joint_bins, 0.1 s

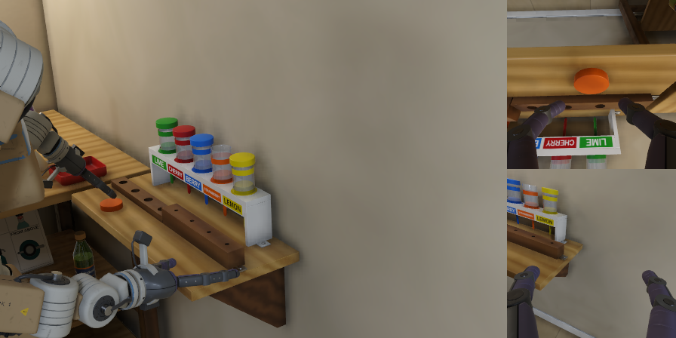R joints -37 5 -7 107 -7 8 78, 329 -196 113, 94 26 -21, 29 -94 16, 126, tips 0 -74 146, 0 74 147. L joints 9 60 -50 103 -7 -39 -14, 404 390 54, 63 1 -77, -1 100 0, 67, tips 0 42 146, 0 -41 147. Torso joints 619. Base. Camera -221 -1208 741, 52 78 -36, 82 -57 -4

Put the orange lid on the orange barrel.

128 128 128 128 128 128 128 255 128 128 128 128 128 128 129 123 127 119 130 132 124 137 128 128 128 128 128 128 128 128 128 128
